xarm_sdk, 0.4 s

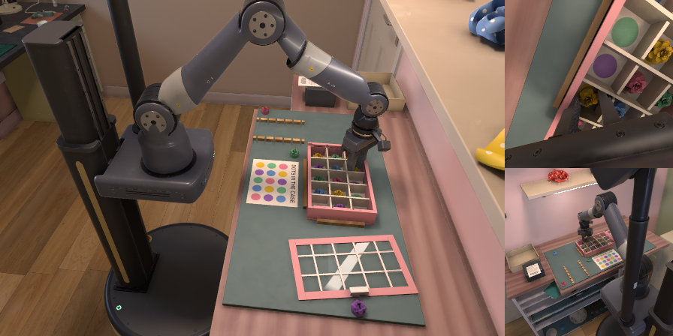R 607 27 44, 0 0 -100, -71 -70 0, 31. Base. Camera 391 -794 734, -8 75 -66, 99 10 0
arm.set_servo_cartesian([607.0, 26.9, 43.9, -179.9, 0.1, -45.3])
arm.set_gripper_position(238)
base.move(0.0, 0.0, 0.0)

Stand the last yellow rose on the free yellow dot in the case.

arm.set_servo_cartesian([606.9, 27.3, 47.0, -180.0, 0.1, -45.3])
arm.set_gripper_position(215)
base.move(0.0, -0.2, 0.0)
